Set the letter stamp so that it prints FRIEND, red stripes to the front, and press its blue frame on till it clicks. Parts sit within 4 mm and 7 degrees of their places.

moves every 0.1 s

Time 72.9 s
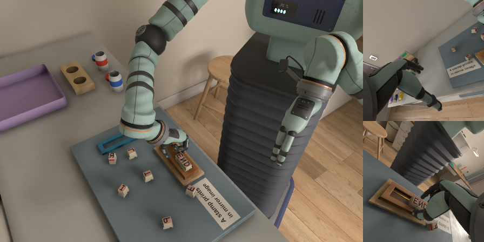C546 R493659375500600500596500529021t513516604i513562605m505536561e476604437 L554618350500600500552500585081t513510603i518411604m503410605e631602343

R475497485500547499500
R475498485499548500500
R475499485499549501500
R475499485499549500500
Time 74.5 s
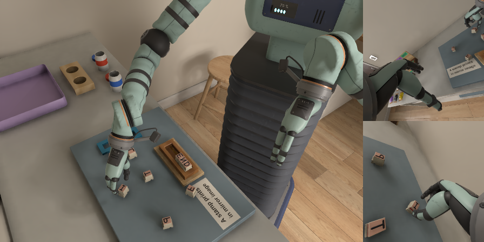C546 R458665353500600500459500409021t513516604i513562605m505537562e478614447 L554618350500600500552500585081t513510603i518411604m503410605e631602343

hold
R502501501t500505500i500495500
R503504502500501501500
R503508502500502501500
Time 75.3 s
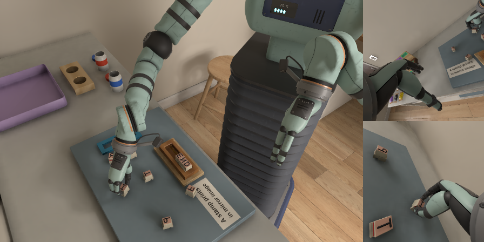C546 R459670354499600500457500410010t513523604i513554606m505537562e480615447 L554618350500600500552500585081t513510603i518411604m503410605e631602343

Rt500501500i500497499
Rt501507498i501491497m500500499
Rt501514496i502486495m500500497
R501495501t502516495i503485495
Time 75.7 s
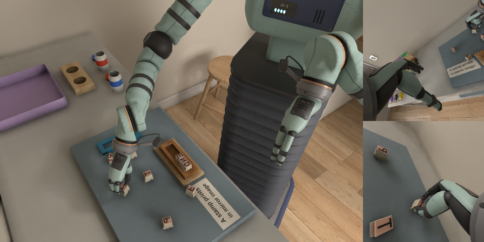C546 R459670354499600500457500410008t513523604i513552605m505537561e480615447 L554618350500600500552500585081t513510603i518411604m503410605e631602343

R503489503500501500500t502517495i503484495m500500497
R512479510500505500500m500500497
R524471519500509500500
R537471529500515500500i501484494m500500497
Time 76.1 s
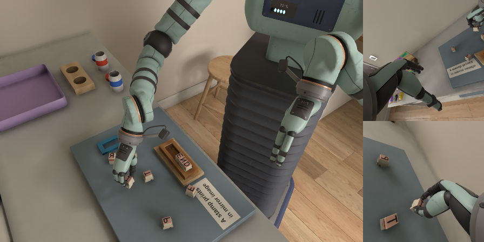C546 R464663358499600500451500413008t513524604i515552606m505537557e480618453 L554618350500600500552500585081t513510603i518411604m503410605e631602343

R547476537500519500500
R551485541500521500500
R551494541501521500500m500500498e541529519
R544503535501518500500e540524516
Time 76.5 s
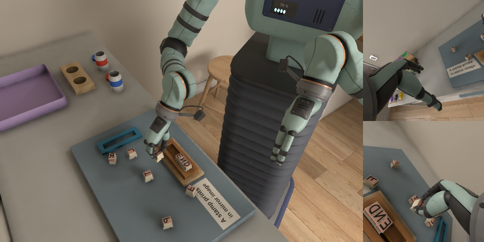C546 R485656375499600500428499431008t513524604i513552605m505537555e494630464 L554618350500600500552500585081t513510603i518411604m503410605e631602343

R534508527501514500500e536518513
R520512516501509499500m500501498e522510509
R508514507
R503510502
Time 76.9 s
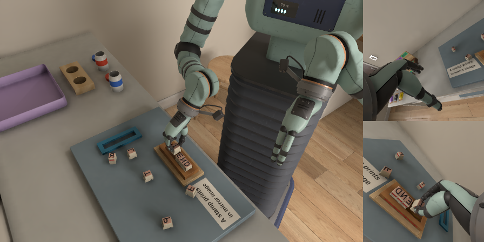C546 R494661382500600500419500442008t513524604i513552605m505538553e503634468 L554618350500600500552500585081t513510603i518411604m503410605e631602343

R501503501500500500500
hold
hold
hold
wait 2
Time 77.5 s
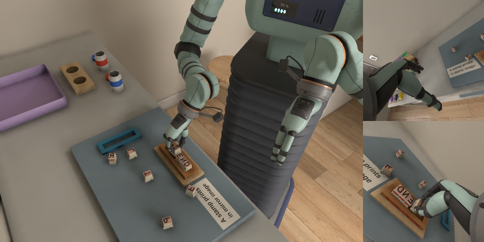C546 R494662383500600500419500442008t513524604i513552605m505538553e503635469 L554618350500600500552500585081t513510603i518411604m503410605e631602343

hold
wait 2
R501499499500501500500
R500501499499502500500
R500503500
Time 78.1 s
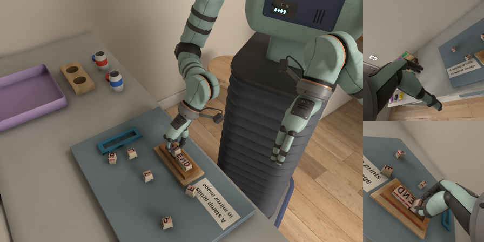C546 R494663382500600500418500443008t513524604i513552605m505538553e504635468 L554618350500600500552500585081t513510603i518411604m503410605e631602343

R500504501500500500500
R500504501
R501504500
R501503500
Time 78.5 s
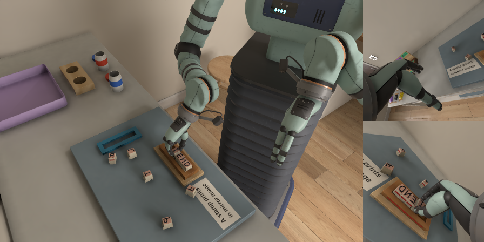C546 R494665382500600500418500443008t513524604i513552605m505538553e503635469 L554618350500600500552500585081t513510603i518411604m503410605e631602343

R501503500
R502503500
hold
R501499500
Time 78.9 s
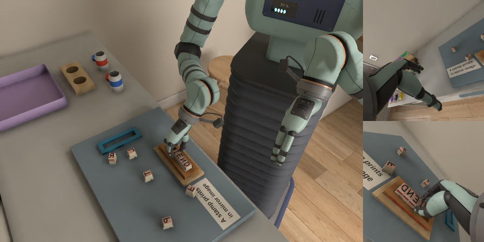C546 R495667382500600500418500443008t513524604i513552605m505538553e504635468 L554618350500600500552500585081t513510603i518411604m503410605e631602343

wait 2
Rt501512497i502488496
Rt500504499i501496499
Rt500499500i500501500
Rt500499500i500501500
Rt500498500i499502500
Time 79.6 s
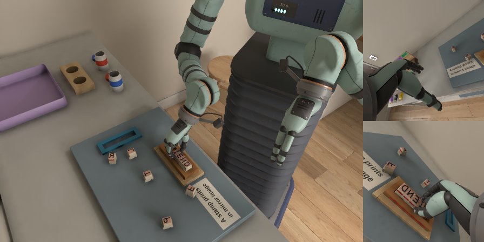C546 R495667381500600500418500443011t513522605i513554606m505538553e504635468 L554618350500600500552500585081t513510603i518411604m503410605e631602343

R500498501t500498500i500502500
R500494501t500494500i500507500m500500501
R499489501500499500500t500493500i500509500m500500502
R491483501500494500500t500495500m500498506
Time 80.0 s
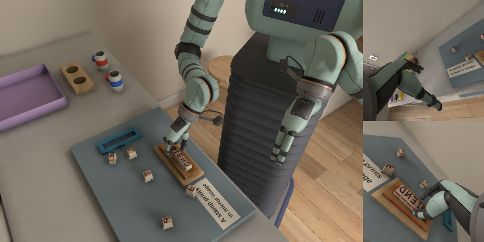C546 R494664381500600500419500441020t513516605i513561606m505538554e504635468 L554618350500600500552500585081t513510603i518411604m503410605e631602343

R479480501500488500500t500498500m500499507e470487505
R461486500500477500500m500499506e447473514
R445494500500467500500m500500504
R437498501500462499500m500500503
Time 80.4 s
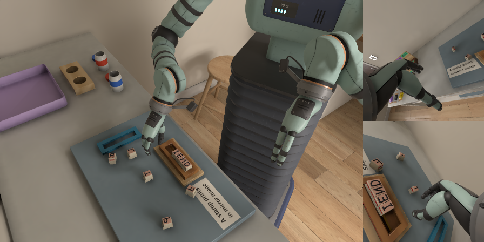C546 R479660381500600501441500419022t513515605i512564606m505536561e484624474 L554618350500600500552500585081t513510603i518411604m503410605e631602343

R435499502500461499500
R436501502500463499500i500499500
R442504500499467500500e477470488
R459509500498478501500e492489485
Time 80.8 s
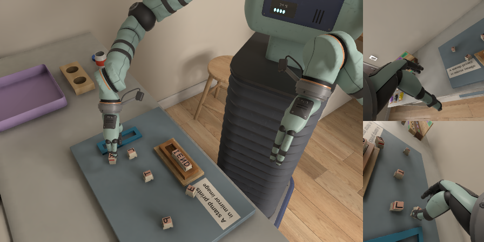C546 R449662381500600501497501400022t513515605i513563606m505536562e466605474 L554618350500600500552500585081t513510603i518411604m503410605e631602343

R478512500498488501500
R492508501
R500503501500498500500
hold
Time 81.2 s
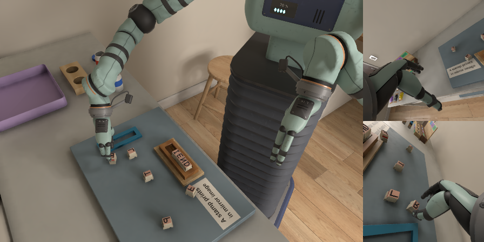C546 R445666381500600500504500400021t513515605i513563606m505536562e466605471 L554618350500600500552500585081t513510603i518411604m503410605e631602343

hold
R501498500
hold
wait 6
R502500501t500505500i500493500
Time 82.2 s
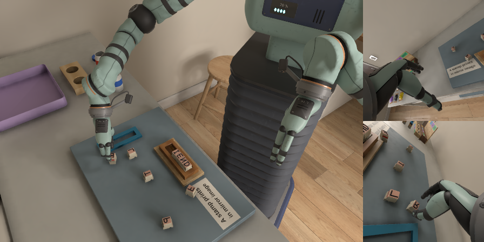C546 R445666381500600500504500400021t513516605i513563606m505536562e466605471 L554618350500600500552500585081t513510603i518411604m503410605e631602343

R502503501
R502507501t500505500i500493500
R501510501500500501500t500505500i500493500
R501507500t500504500i500493500
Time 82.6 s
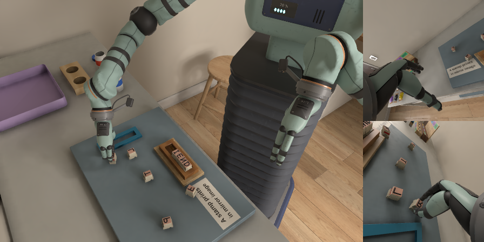C546 R446670381500600500504500400011t513521605i513554606m505536562e467606470 L554618350500600500552500585081t513510603i518411604m503410605e631602343

R502503500t500504500i501493500
Rt500502500i501495499
Rt501509498i502490497m500500498
Rt501515495i502485494m500500497
